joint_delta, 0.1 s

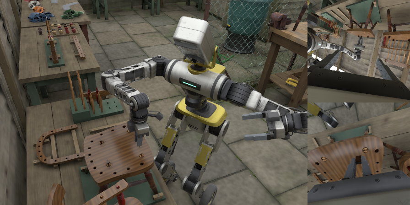R joints 92 19 -80 90 90 -101 103, 451 -42 326, 3 -2 -100, 52 85 -1, 17. L joints 131 123 -95 122 147 -84 -48, 254 328 473, 38 -86 -34, 91 41 0, 110. Torso joints 315. Base. Camera 1049 451 1089, -67 -47 -58, -59 81 3

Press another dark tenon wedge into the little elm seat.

R488458493449479517487483 L500501498500500500498500 T501
